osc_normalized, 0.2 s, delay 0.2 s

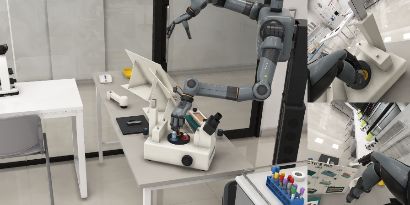R 563 67 493, 0 0 -100, 100 0 0, 96, tips 17 -13 122, 29 106 123, 6 107 125, -18 107 121. L 498 521 148, 0 -2 -100, -34 -94 2, 17, tips 18 -30 124, 25 -64 124, 6 -64 125, -13 -40 66. Base. Camera 278 2343 1059, 17 -90 -39, -98 -19 2

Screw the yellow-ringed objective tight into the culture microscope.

[0.000, 0.000, 0.000, 0.000, 0.000, 0.000, -1.00, 0.000, 0.000, 0.000, 0.000, 0.000, 0.000, 0.000, 0.000, 0.000, 0.000, 0.000, 0.000, -0.010, 0.000, -0.004, -0.007, -0.007, -0.656, 0.99, -0.001, -0.012, 0.003, 0.000, 0.011, -0.003, 0.000, 0.010, -0.003, 0.000, 0.000, -0.008, 0.000, 0.000, 0.000]
